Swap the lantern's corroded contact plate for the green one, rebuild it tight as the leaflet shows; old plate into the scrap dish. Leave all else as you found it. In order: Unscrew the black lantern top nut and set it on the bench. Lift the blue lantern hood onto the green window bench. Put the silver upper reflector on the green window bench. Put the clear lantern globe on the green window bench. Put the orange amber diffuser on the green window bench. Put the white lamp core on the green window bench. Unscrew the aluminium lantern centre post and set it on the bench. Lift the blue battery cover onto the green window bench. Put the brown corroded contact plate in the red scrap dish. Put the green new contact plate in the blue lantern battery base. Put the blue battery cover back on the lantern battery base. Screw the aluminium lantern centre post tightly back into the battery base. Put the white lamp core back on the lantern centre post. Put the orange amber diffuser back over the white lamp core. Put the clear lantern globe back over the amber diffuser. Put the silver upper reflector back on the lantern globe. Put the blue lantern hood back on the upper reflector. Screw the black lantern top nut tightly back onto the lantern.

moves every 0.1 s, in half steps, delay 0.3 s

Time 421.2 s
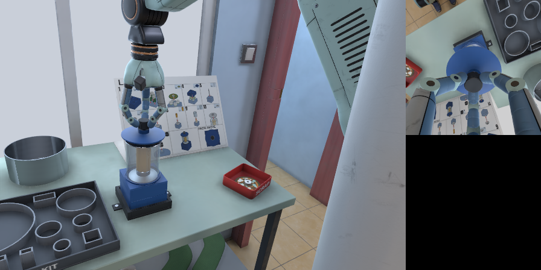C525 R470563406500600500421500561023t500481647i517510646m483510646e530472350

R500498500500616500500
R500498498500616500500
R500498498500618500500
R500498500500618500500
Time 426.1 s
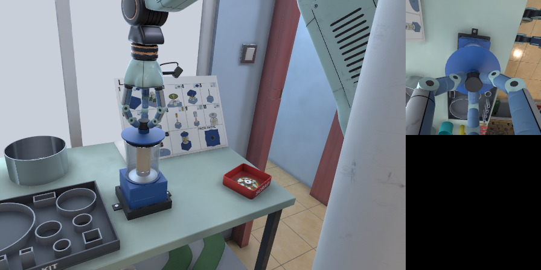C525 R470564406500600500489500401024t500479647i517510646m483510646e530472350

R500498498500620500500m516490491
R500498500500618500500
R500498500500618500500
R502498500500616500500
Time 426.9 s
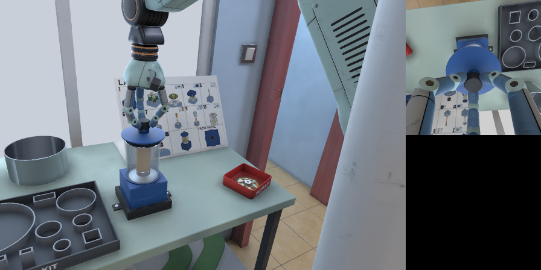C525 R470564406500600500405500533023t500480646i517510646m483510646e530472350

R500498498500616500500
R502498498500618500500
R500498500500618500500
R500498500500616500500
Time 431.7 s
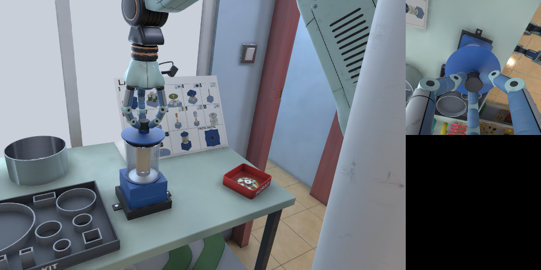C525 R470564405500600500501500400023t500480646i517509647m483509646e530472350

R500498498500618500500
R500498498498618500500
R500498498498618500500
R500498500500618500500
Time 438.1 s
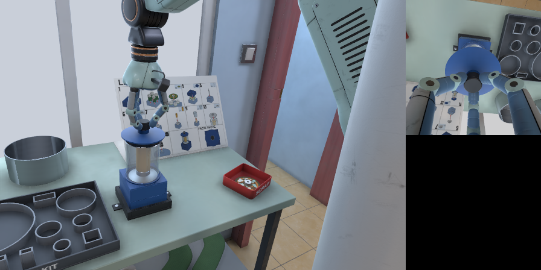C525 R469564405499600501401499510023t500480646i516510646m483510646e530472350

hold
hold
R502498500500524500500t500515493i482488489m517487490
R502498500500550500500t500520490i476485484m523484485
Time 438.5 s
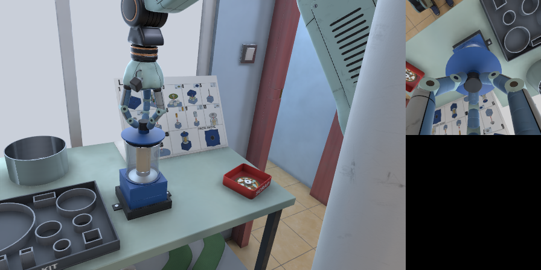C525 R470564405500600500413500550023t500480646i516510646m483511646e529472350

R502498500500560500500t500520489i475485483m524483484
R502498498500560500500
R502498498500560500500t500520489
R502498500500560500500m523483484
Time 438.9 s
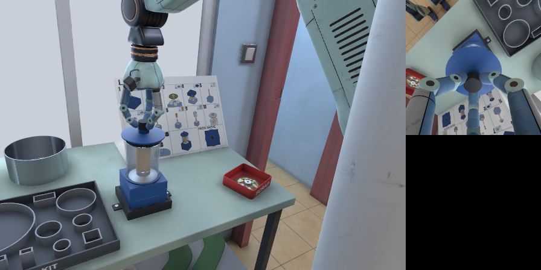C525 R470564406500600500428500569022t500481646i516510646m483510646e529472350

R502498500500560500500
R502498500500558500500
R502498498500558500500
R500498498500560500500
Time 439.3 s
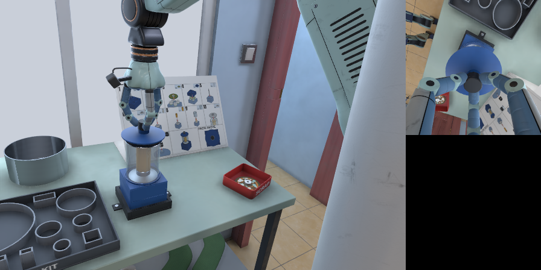C525 R470564406500600500466500594022t500481646i516509646m484510646e529472350

R500498498500560500500
R500498500500560500500
R500498498500560500500i474486483m522481484
R500498498500560500500
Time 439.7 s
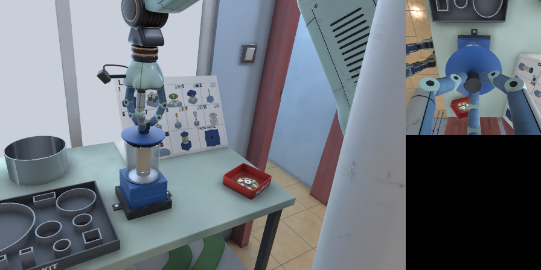C525 R470564406500600500510500599022t500481646i516509646m484511646e529472350

R502498498500560502500
R500498498500556502500i473487483m520480484
R500498498498542500500
R500498498500528500500
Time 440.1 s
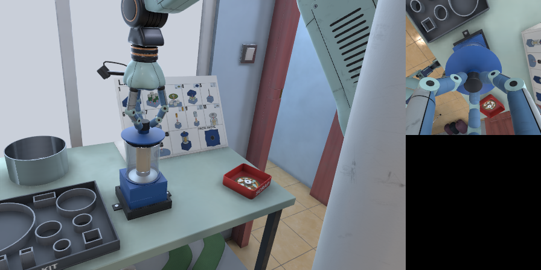C525 R470564406500600500558500582022t500481646i517508646m485511646e530472350

R500500500500498500500t500521489i472489483m518479485
hold
hold
hold
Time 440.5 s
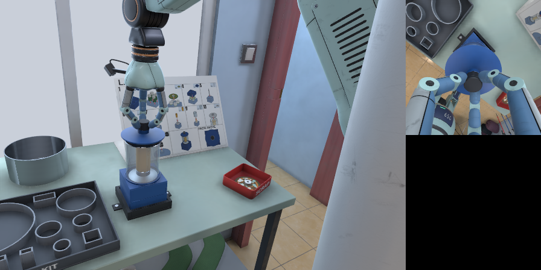C525 R470564406500600500571500571022t500480646i517508646m485511645e530472350

hold
Rt500519490i475489485m519483486
Rt500509496i488495494m508491495
Rt500499500i501500500m499500500
Rt500497500i502501500m498501500
Rt500496500i503502500m496502500
Rt500494500i506504500m493502500
Ri506505499m493502500
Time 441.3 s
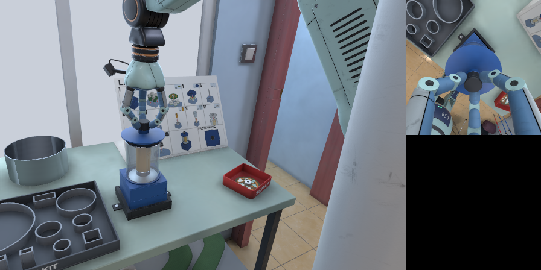C525 R470564406500600500569500572026t500478646i519509647m484512646e530472350

Ri503504500m495501501
Rt500498500i502503500m497501501
R500488500t500486500i511507500m488506500
R500470500t500475500i521512500m478512500
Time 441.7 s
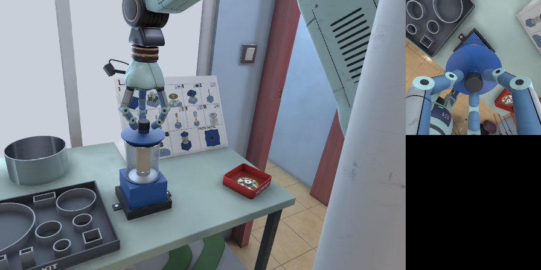C525 R470564405500600500570500572039t500473646i524513646m477514646e530472350

R503444494t500466500i530517500m470517500
R508422485t500463500i534519500m466519500
R518414466t500475500i525515499m475514499
R530422444t500485499
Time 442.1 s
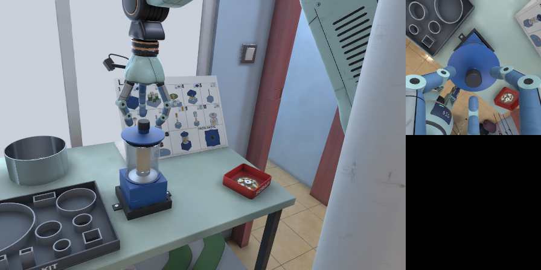C525 R470558405500600500570500572083t500449647i542524647m458525647e531470349

R540438431i505503499
R547448420
R548466416m499501500
R549482418
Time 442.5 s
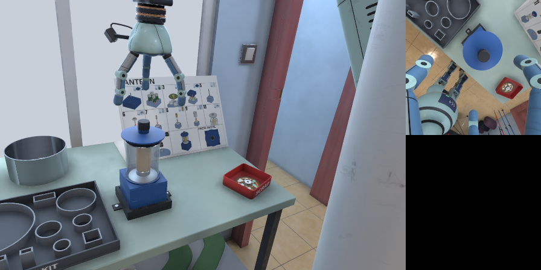C525 R476541394499600500570500572138t500423647i566539646m434538646e541463338

R537502437
R522518461
R510518481
hold
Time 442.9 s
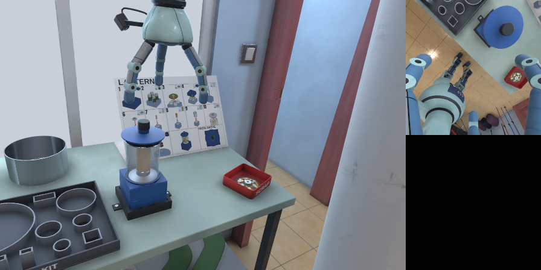C525 R486537377499600501570500572140t500422646i567539646m432539646e554457326

hold
hold
hold
hold
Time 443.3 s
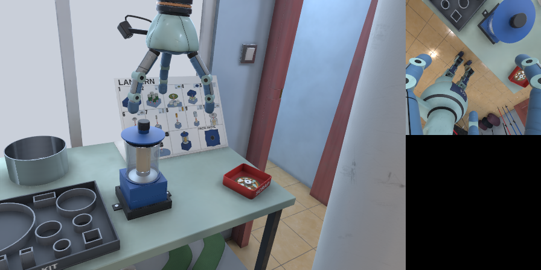C525 R487539375500600500570500572140t500422646i567539646m432539646e555457325

hold
hold
hold
hold
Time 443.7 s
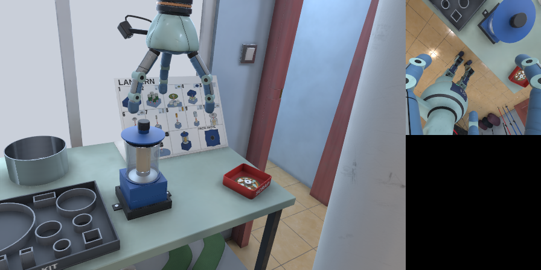C525 R487539375500600500570500572140t500422646i567539646m432539646e555457325

hold
hold
hold
hold
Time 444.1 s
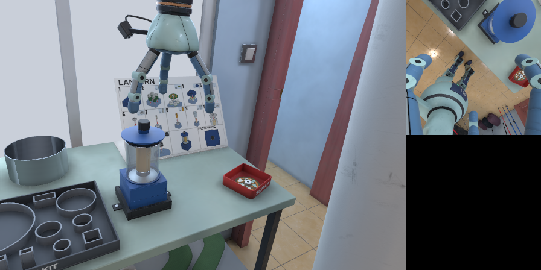C525 R487539375500600500570500572140t500422646i567539646m432539646e555457325

done
